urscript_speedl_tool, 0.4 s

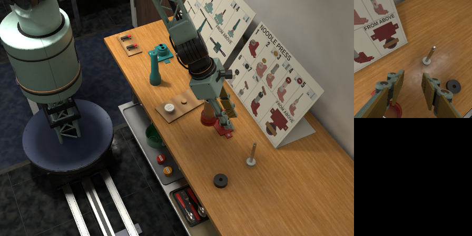R 191 1268 1014, 43 90 -11, -29 2 -96, 44. Camera 2241, 0 78 62, 100 0 0

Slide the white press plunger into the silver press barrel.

speedl(in_tool([0.010, 0.018, 0.008, 0.01, 0.17, -0.01]), a=5)
rq_move(191)
